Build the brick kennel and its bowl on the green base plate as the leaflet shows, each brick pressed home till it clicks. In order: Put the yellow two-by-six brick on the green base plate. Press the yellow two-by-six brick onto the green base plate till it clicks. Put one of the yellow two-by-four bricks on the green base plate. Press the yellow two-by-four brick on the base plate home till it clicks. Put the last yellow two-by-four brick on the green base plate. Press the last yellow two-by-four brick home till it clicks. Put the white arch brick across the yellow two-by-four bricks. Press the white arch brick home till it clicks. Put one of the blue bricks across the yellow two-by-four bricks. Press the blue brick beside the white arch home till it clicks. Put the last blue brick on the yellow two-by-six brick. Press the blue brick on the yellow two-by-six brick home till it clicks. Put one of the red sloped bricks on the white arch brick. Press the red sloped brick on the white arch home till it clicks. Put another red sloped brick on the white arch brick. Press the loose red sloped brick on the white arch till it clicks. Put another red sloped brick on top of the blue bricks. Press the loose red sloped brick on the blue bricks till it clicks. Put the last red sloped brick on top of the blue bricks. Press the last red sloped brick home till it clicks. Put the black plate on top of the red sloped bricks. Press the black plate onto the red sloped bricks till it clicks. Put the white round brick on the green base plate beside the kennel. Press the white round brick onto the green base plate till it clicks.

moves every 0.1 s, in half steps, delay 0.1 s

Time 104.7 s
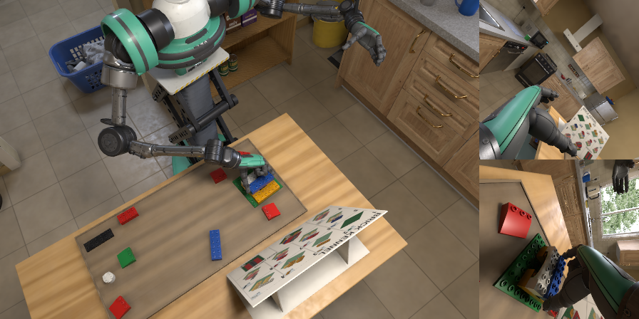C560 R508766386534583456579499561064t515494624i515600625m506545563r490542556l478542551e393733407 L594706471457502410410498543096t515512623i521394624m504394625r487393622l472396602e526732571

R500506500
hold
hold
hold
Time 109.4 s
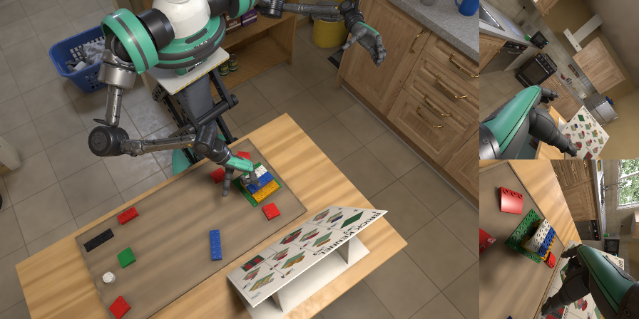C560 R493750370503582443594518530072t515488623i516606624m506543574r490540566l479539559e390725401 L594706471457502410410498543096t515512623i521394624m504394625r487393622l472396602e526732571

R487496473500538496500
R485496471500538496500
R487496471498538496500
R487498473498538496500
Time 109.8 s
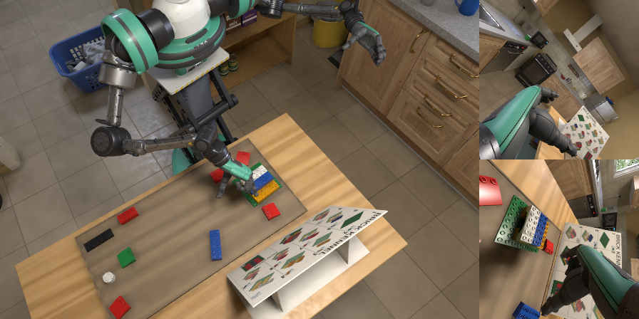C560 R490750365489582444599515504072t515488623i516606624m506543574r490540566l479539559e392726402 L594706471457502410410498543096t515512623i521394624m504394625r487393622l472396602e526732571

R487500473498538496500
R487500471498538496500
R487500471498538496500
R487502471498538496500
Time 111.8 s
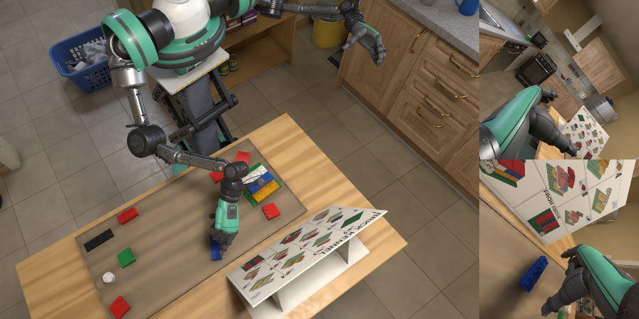C560 R474760336444582489523502403072t515488623i516606624m506543574r490540566l479539559e420729404 L594706471457502410410498543096t515512623i521394624m504394625r487393622l472396602e526732571

R493542484496522500500
R496538492
R500524498
R498508500500500500500
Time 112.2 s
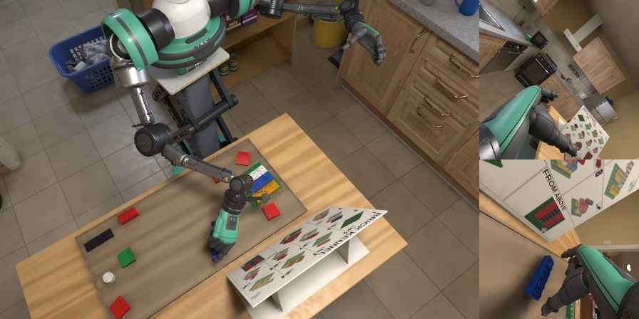C560 R473767334443582493513500401072t515488623i516606624m506543574r490540566l479539559e424729405 L594706471457502410410498543096t515512623i521394624m504394625r487393622l472396602e526732571

hold
hold
hold
R498506502500500498500
R498512504
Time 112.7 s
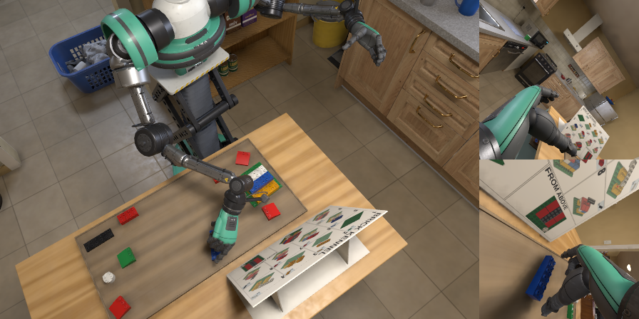C560 R473768334443582493513500401072t515488623i516606624m506543574r490540566l479539559e423729405 L594706471457502410410498543096t515512623i521394624m504394625r487393622l472396602e526732571

R498520504498500498500
R498524502
R498526500
R500522500
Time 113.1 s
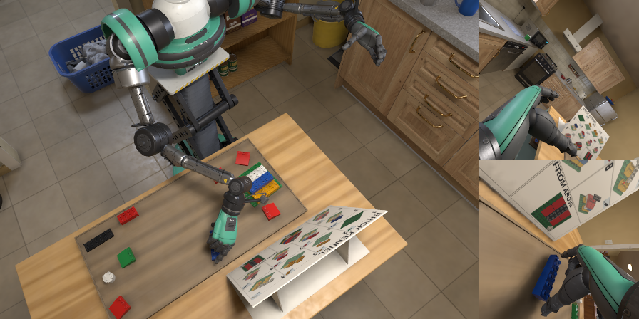C560 R472772334444582493513500401072t515488623i516606624m506543574r490540566l479539559e423731406 L594706471457502410410498543096t515512623i521394624m504394625r487393622l472396602e526732571

R502516500
R500510500
R500504500
hold
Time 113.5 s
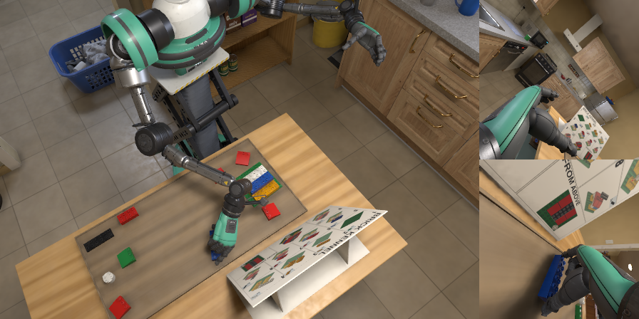C560 R472775334444582492513500401072t515488623i516606624m506543574r490540566l479539559e423731407 L594706471457502410410498543096t515512623i521394624m504394625r487393622l472396602e526732571

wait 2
Rt500504501i499495501
hold
Ri500496501
Rt500505502i500494502
Rt500513503i500486503m500500498r500500498l500501499
Rt500521503i500478503m500500497r500500497l500500497
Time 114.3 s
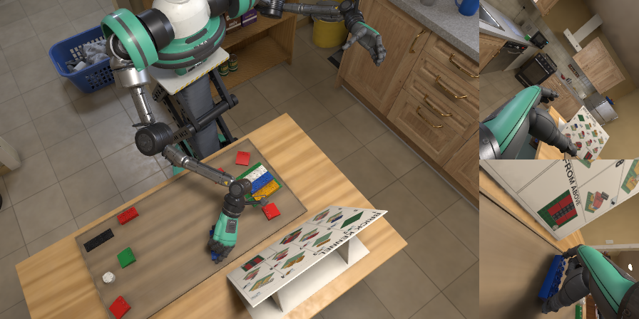C560 R473775334444583492513500401067t515491624i515601625m506543574r490540566l479539559e423731407 L594706471457502410410498543096t515512623i521394624m504394625r487393622l472396602e526732571

R500488502t501525504i501476503m500500497l501500497
R502466504500496500500i501478503m500500497r500500497l501500497
R508448510500488500500m500500497r500500497
R515444521500474500500t500523503m500500497r500500497l500500498
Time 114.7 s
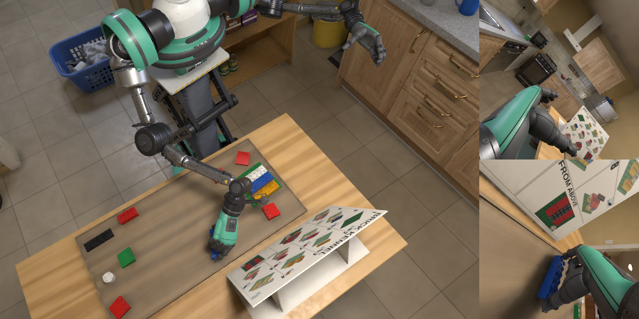C560 R473770335444583491515500401064t515493624i515600625m506544570r490540563l479539556e422731406 L594706471457502410410498543096t515512623i521394624m504394625r487393622l472396602e526732570

R521452529500464502500i501477503m500500497r500500497l500500498
R525464533500462502500
R527474533502462500500m500500497r500501497l500501498
R527480531502462500500
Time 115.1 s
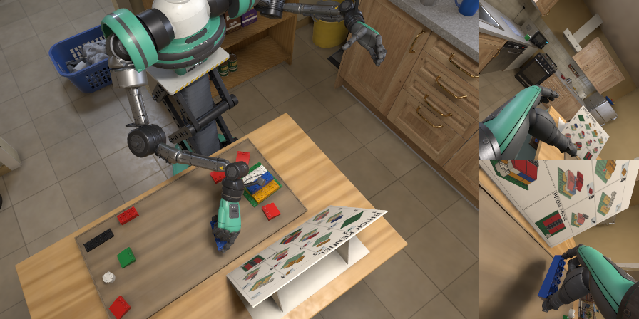C560 R478761340448582478538499408064t515493625i515600625m506544567r490540560l479539554e415733406 L594706471457502410410498543096t515512623i521394624m504394625r487393622l472396602e526732570

R525484531500460500500m500500497r500501498l500501498
R525486531500460500500e466500496
R525488533500460500500m500501498r499501498l500501499e468498495
R525488531500462500500
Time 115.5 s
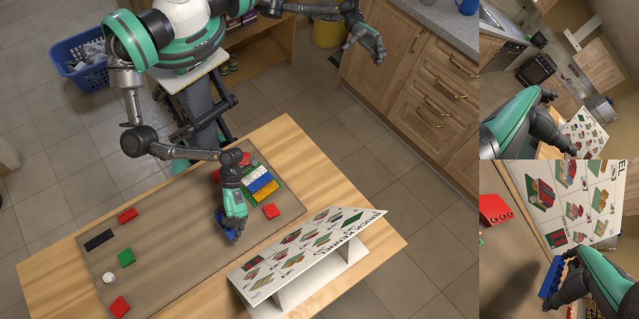C560 R483758346456582464563500422064t515493625i515600625m506544564r490541557l479541552e408733406 L594706471457502410410498543096t515512623i521394624m504394625r487393622l472396602e526732570

R523490531502462500500
R525492531502462500500r500502499
R525492531500460500500
R523494531500460500500
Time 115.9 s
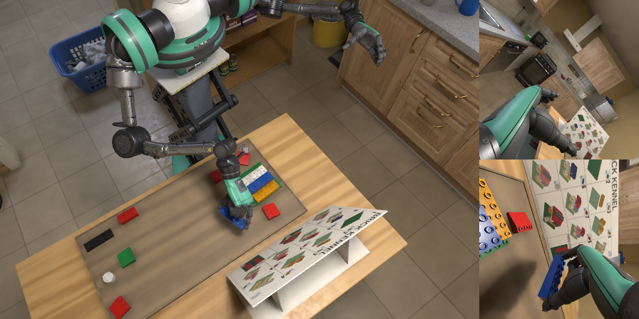C560 R489756353467582453582500443064t515493625i515600625m506545563r490542556l478541551e403733406 L594706471457502410410498543096t515512623i521394624m504394625r487393622l472396602e526732571

R523496529500460500500
R523496529500462500500
R525496529502462500500
R523498529502462500500
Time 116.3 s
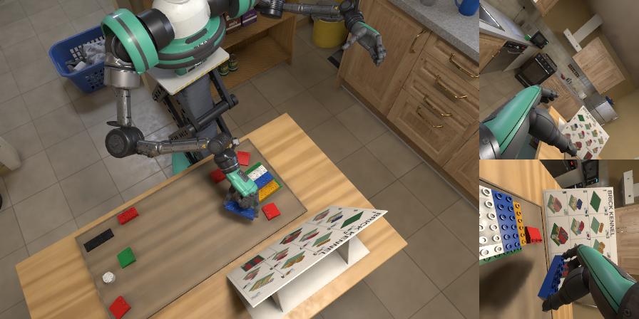C560 R494755359482582446595500468064t515493625i515600625m506545563r490543556l478541551e398732405 L594706471457502410410498543096t515512623i521394624m504394625r487393622l472396602e526732571

R523498529500460500500
R523500529500460500500
R523500529500460498500
R523500529500462498500
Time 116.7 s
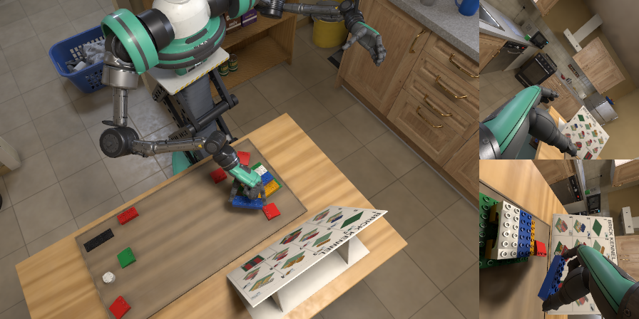C560 R500755365497582443600500496064t515493625i515600625m506545563r490543556l478541551e395729404 L594706471457502410410498543096t515512623i521394624m504394625r487393622l472396602e526732571

R523502529502462500500
R525504529502460500500
R525506527500460500500
R523508527500460500500
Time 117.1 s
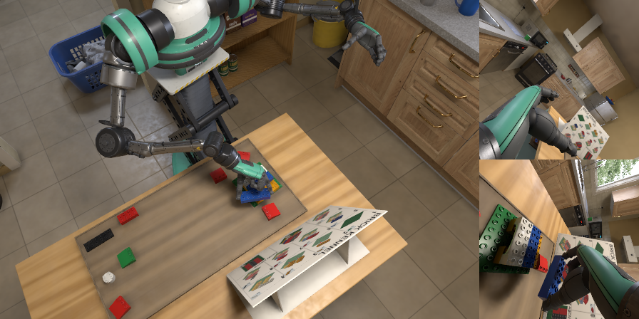C560 R505755371514582445597500524064t515493625i515600625m506545563r490543556l478541551e394727402 L594706471457502410410498543096t515512623i521394624m504394625r487393622l472396602e526732571

R523510527500460500500
R523512527502462500500
R523520525502464500500
R521526521500468500500
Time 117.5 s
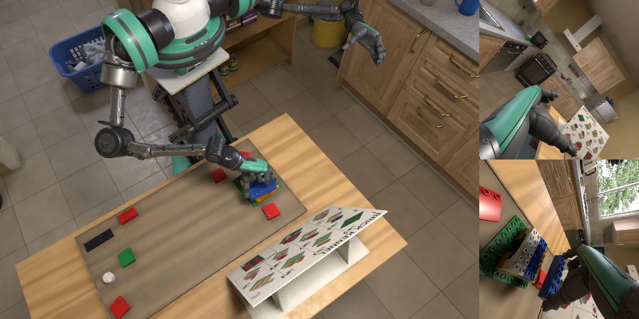C560 R511758377528582450587500550064t515493625i515600625m506545563r490543556l478541551e396725400 L594706471457502410410498543096t515512623i521394624m504394625r487393622l472396602e526732571

R515532517500476500500
R508534508
R500528502500496500500
R498514500
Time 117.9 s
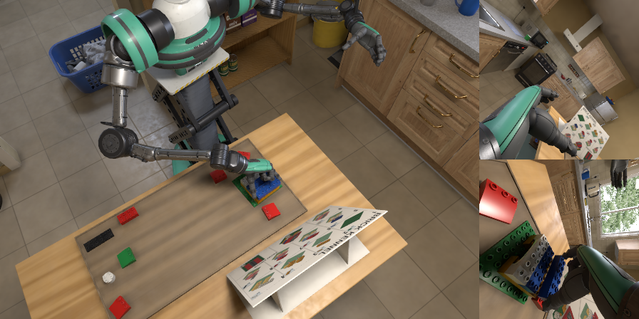C560 R514765380535582455579500561064t515493625i515600625m506545563r490543556l478541551e397727401 L594706471457502410410498543096t515512623i521394624m504394625r487393622l472396602e526732571

hold
hold
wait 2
R498502504502500498500
R496504506502500496500
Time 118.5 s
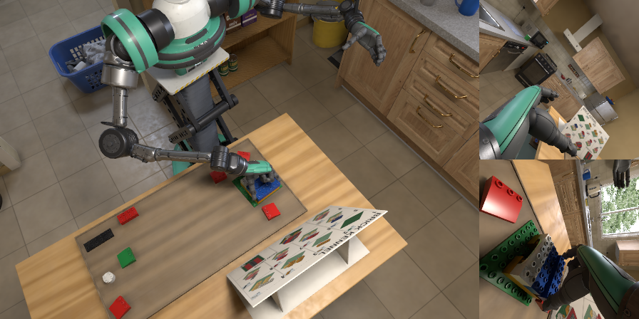C560 R514766380535582455579500562064t515493625i515600625m506545563r490543556l478541551e397727401 L594706471457502410410498543096t515512623i521394624m504394625r487393622l472396602e526732571

R496506504502500498500
R498506502
R500506500
R500506500
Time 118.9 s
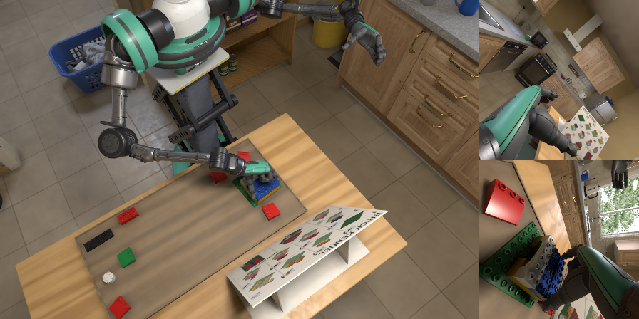C560 R513767381536582456579498562064t515493625i515600625m506545563r490543556l478541551e396727401 L594706471457502410410498543096t515512623i521394624m504394625r487393622l472396602e526732571

R500504500
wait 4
R500500500t501511502i501489502
Rt500501500i500499500
R500498500t500499500i500501500
Rt500499500i500502500
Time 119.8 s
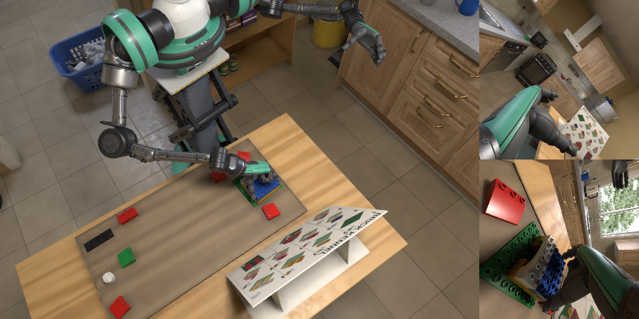C560 R513767381536582456579498562066t514492624i515601625m506545563r490543556l478541551e396727402 L594706471457502410410498543096t515512623i521394624m504394625r487393622l472396602e526732571

Rt500499500i500501500
R500496500t500499500i500501500
R500482500t500498499i500503499
R496466498
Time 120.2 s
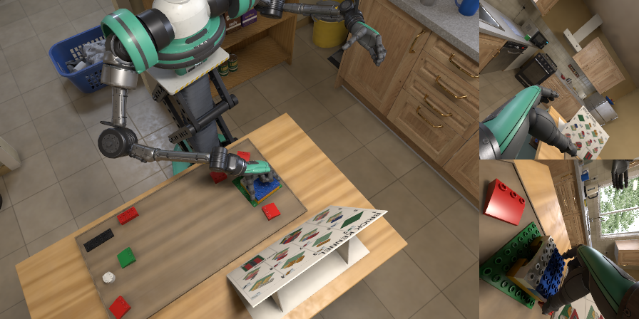C560 R513767381536582456579498562069t514490624i515603625m506545563r490543556l478541551e396727401 L594706471457502410410498543096t515512623i521394624m504394625r487393622l472396602e526732571

R484466489492500510500m500499503r500498502l500499502
R471476479485500521500m500500506r500499504l500499503
R465484474481500525500t501500500m500500506r500498507l501497504
R465488474481500525500t501500500m500500506l501499505
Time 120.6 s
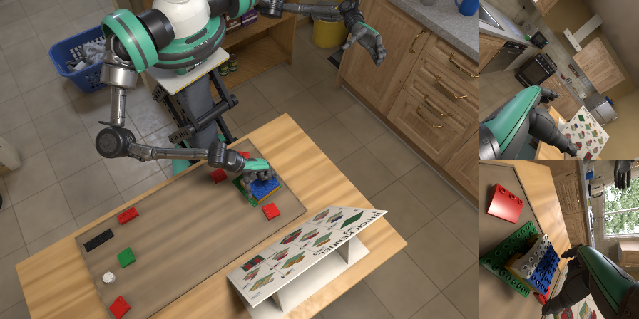C560 R509761378529582450578510561072t514488623i515606624m506544567r490542559l478540553e396723398 L594706471457502410410498543096t515512623i521394624m504394625r487393622l472396602e526732571

R477498483487500515500m500500505r500500504
R490508494m500499504r500500502l500500503
R498522500m500500503r500500502
R500530502l500500502
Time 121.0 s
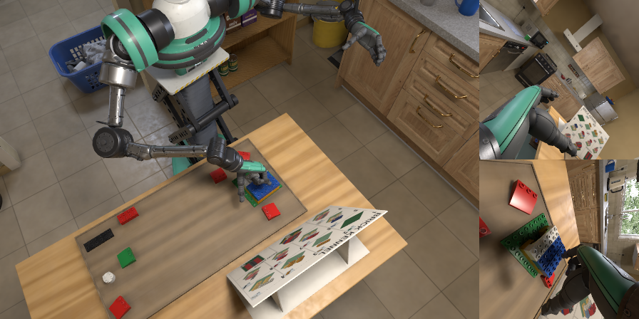C560 R505761375521580444577521560071t515488623i515606624m506543573r490541564l479539558e395722398 L594706471457502410410498543096t515512623i521394624m504394625r487393622l472396602e526732571

R500534502i501500500r500500502
R498542502r500499501
R498540502
R496540500i506501500
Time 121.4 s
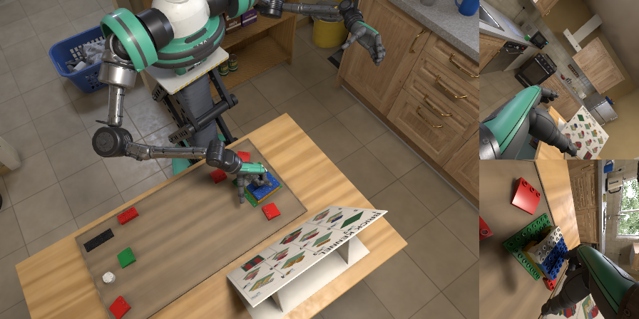C560 R505764375525579445578518560071t515488623i510604623m506544574r490540566l478539560e394723399 L593706472457502410410498543096t515512623i521394624m504394625r487393622l472396602e526732570

R498538498499500512500i507502500
R498534498i508502500
R498518496i509503500
R500500496i510503500
